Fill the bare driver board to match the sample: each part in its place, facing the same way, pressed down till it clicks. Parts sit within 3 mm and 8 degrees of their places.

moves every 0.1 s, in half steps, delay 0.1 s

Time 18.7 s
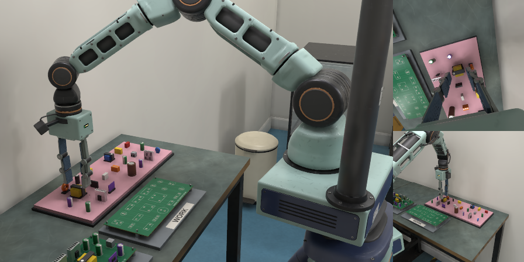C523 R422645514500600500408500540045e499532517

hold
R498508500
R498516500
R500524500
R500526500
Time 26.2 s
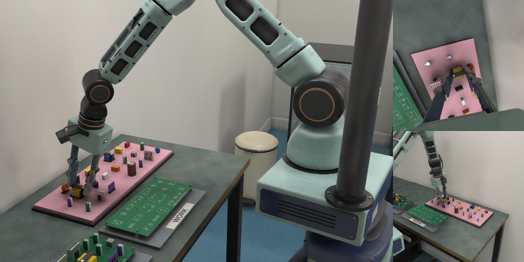C523 R425649513474596510412472539038e506519510

R513502493500500500500
R508502495
R500500500502500498514
R500500500496498498509
R500500500496498500500
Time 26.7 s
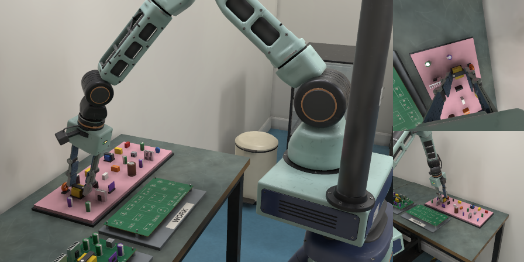C523 R425649513474596512412471539040e505519508

hold
hold
hold
hold
hold
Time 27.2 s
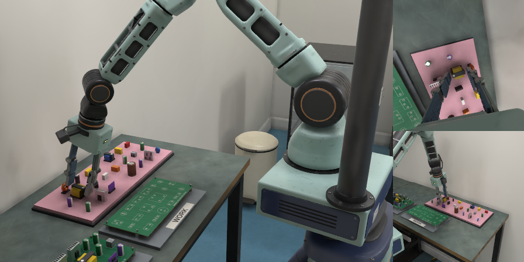C523 R424649513474596510412472538048e506519510

hold
R498502500497500494500
R496504500496500486500e491524529
R494506501494500483500
R494506501494500481500
R496508500494500483500
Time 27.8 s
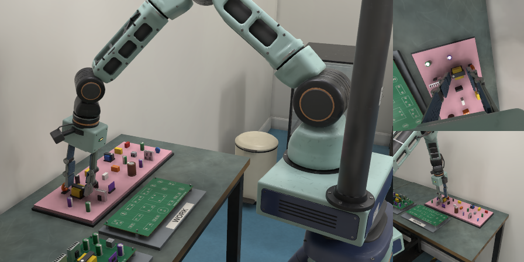C523 R424649513482598507410480539048e504524515

R496510500494500487500
R498508500497500492500
R500506500498500496500
hold
R500502500
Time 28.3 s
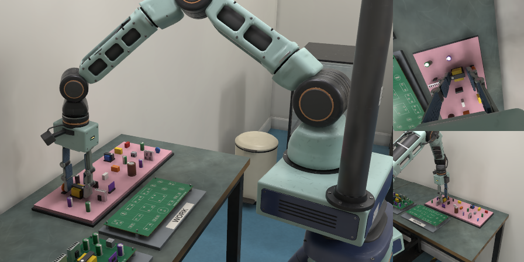C523 R423651513493600503409492540048e500530518

hold
hold
R500500500500500500460
R502500500500500500460
R502500500500500500460
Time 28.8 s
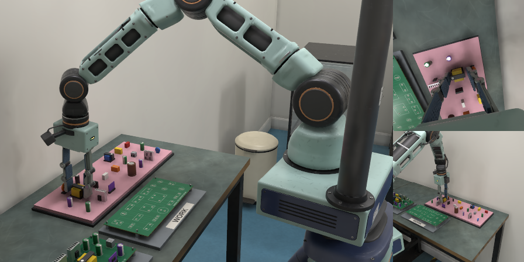C523 R423651513493600503409492540046e500531518

R500498500500500500462
hold
hold
hold
hold
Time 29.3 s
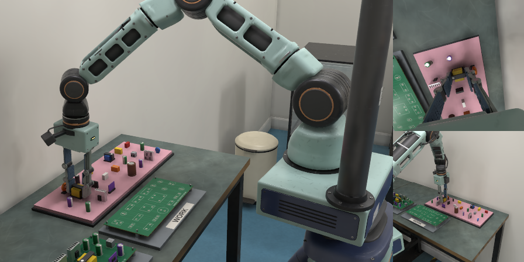C523 R423651513493600503409492540037e500530518

R506498497502500502500
R511498495505500506500
R517498492505500506500
R523498489503500506500
R527498489503500506500
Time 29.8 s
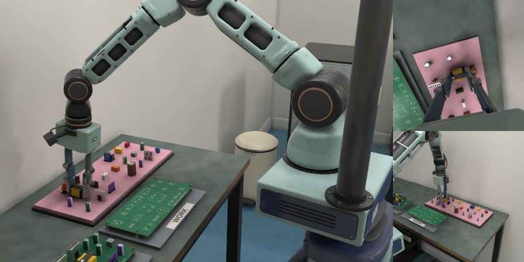C523 R423651513489599504409488540037e501528517

R529496487502500504500
R531496487
hold
hold
R530496485504500498500
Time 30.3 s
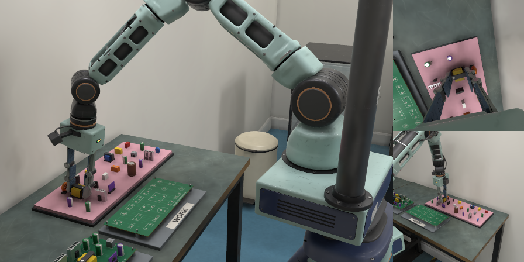C523 R424651513484599505409484539038e503525516

hold
hold
hold
hold
R530498485494498499500
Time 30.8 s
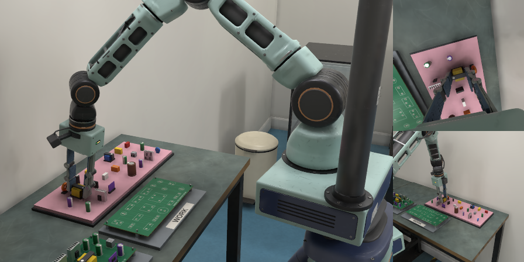C523 R424651513484598509410482539038e503525514

hold
hold
hold
R530498485502500496500
hold
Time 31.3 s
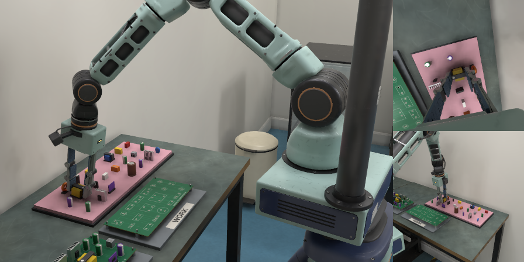C523 R424651513483598507410482539038e503524514

hold
R530498485502500498500
hold
hold
hold
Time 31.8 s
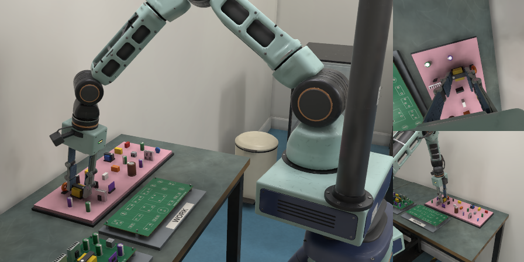C523 R424651513481598506410480539038e504524515

hold
R529500485500500496500
hold
hold
R529500487500500498500
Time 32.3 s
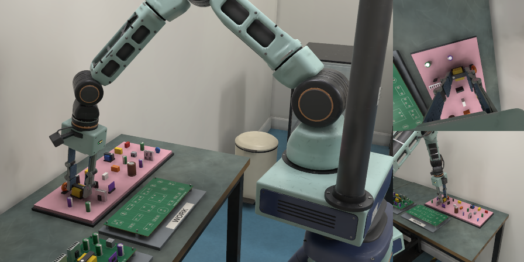C523 R424651513481598508410480539038e504523513

R529502487
hold
hold
R529502487
R529502487500500496500
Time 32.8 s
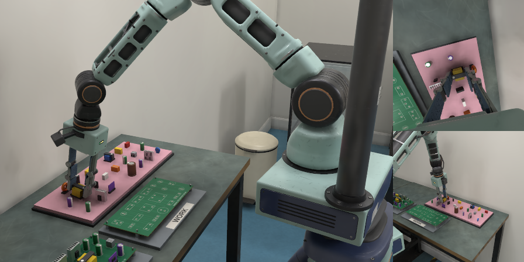C523 R424651513480598508411478539038e504522513

hold
hold
hold
R527504487499500494500
hold
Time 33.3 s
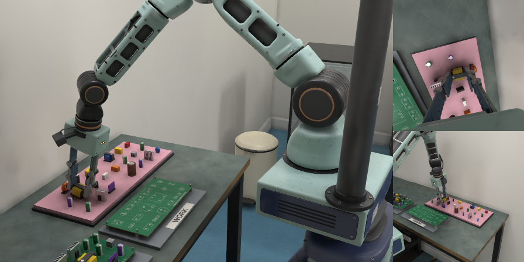C523 R425650513478597509411476539037e504521512

hold
R523506487499498492500
R523506487499498492500
R521506490499498492500
R521506490499498492500
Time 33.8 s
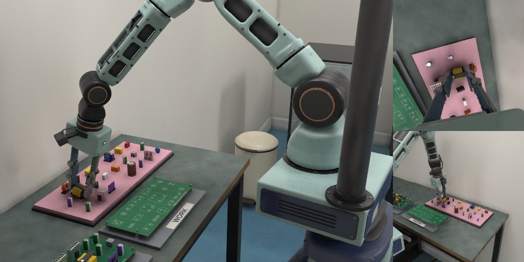C523 R425650513476597510412474540037e505521511

hold
R521506490499496494500
hold
R519506490
R519506490499498492500
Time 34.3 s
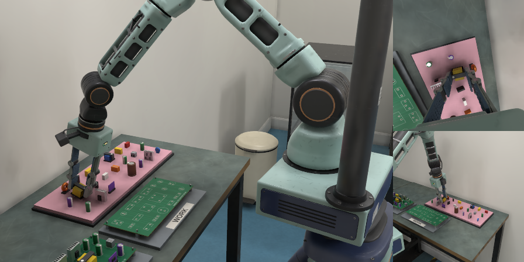C523 R425650513475596510412473540037e505520511

R517506490499498494500
hold
R517506490499496494500
hold
hold
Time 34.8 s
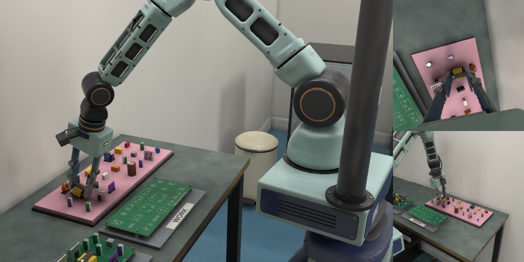C523 R425650513474596510412472540037e505520510

R515506492499496494500
hold
R513506493502498496500
hold
hold
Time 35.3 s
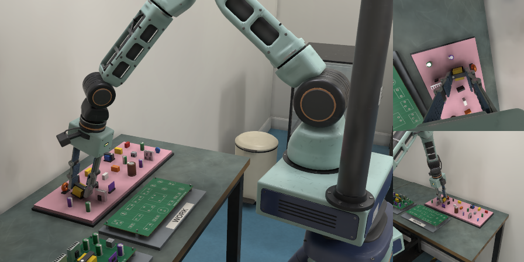C523 R425650513473596511413471539037e505519509

R506502495499496494500
R500500500497494494500
R498500500497492492500
R498500500497488490500
R498500500497486490500
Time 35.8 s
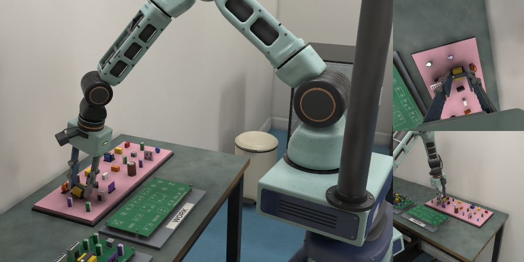C523 R425650513477597509411475539037e505522513

R498500500497486492500
R494498501499490492500
R488496503497492492500
R484496504497494492500
R483494506498496496500
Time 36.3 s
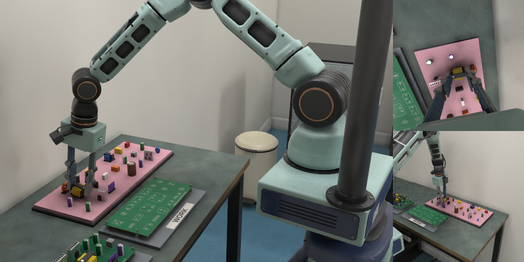C523 R424650513485599505408484535038e503526517

R483494506498496500500
R481494506500496500500
hold
R482494504500496502500
hold
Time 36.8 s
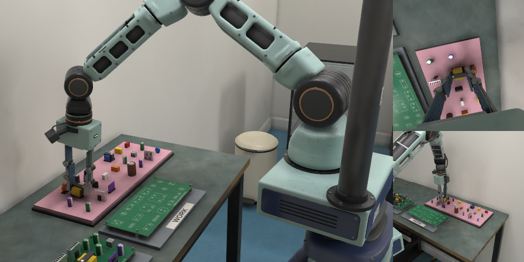C523 R424650514490599503407490535038e501529519

R482494504500496502500
hold
R482494504500498502500
R484494504500498500500
hold
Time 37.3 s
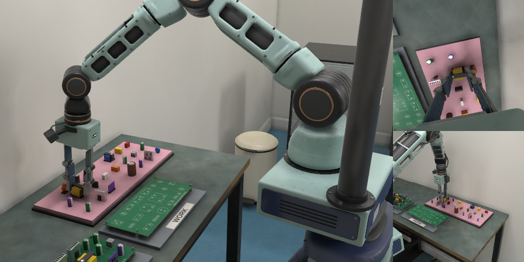C523 R424650514492600502407492535038e501530519

hold
R484492504500498500500
hold
R484492504500496500500
hold
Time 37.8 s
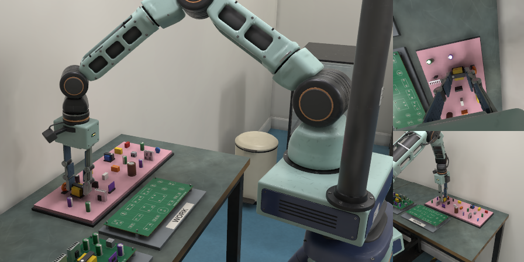C523 R423650514493600501407493535038e500531519

R486492504498498500500
hold
R486492504500498500500
R486492504500498500500
hold
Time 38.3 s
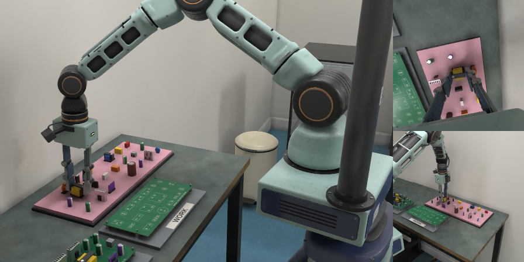C523 R423650514495600500406495535038e500532520

R486492504500498500500
hold
hold
R488492503500500500500
R488492503498502500500
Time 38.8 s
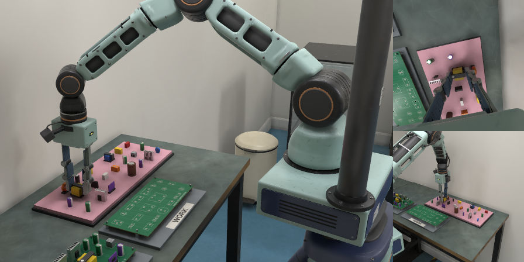C523 R423650514496600500406496535038e500532520

R488492503498506500500
R488490503500508500500
R488490503500508500500
R488490503500508500500
hold
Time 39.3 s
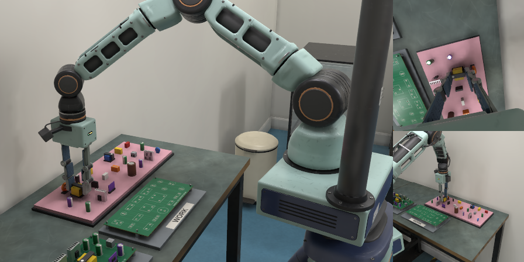C523 R423650514498600499408498539038e499533520

R488490503500502500500
R488488503498502500500
R488488503498502500500
hold
R488488503500500500500
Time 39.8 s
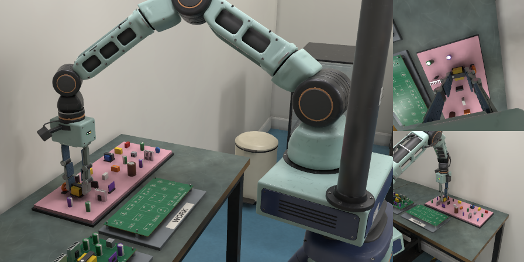C523 R423650514499600498409500541038e499534520

R488488503500500498500
hold
R490486503498500498500
hold
hold
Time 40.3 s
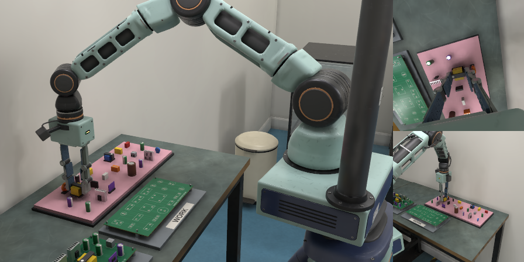C523 R422648514501600497409502541037e498535520

R500500500500502498500
hold
R500498502500500498500
hold
R500498500498500498500
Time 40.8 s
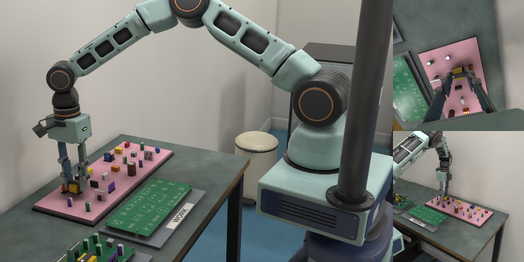C523 R422648514502600497409503541037e497536520

hold
hold
R500498500500500498500
hold
hold
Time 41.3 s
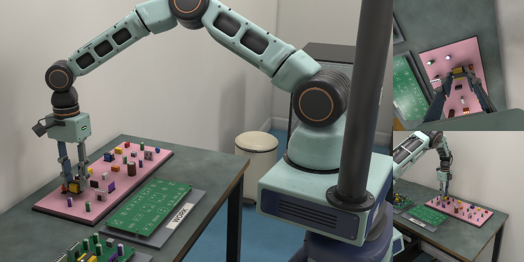C523 R422648514504600496409505541037e497537520

hold
R500492500
R500482500
R504466500500502500500
R512456499500508500500
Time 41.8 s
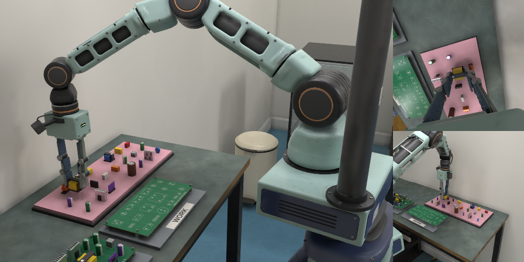C523 R422645514504600496409505541037e497536520

R532464496500526500500
R558480494502546500500
R583492489502566500500
R597498485502580502500
R607500488500586500500
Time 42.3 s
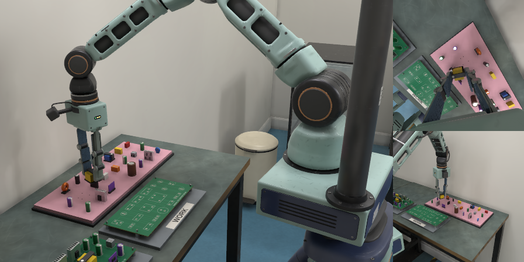C523 R436639512501600497433503574037e507522517

R609500488500588500500
R609502486500588500500
R607506484498586500500
R595516488498576498500
R580526491498566498500
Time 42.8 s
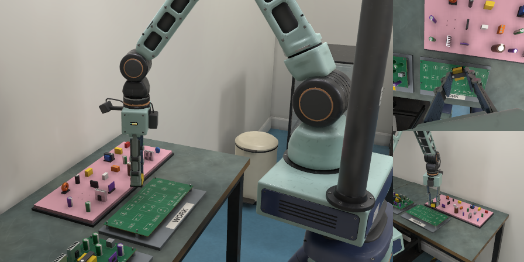C523 R465640509496600498509503600037e524504506

R550524495498542498500
R526516497498522500500
R510508499
hold
R500498500
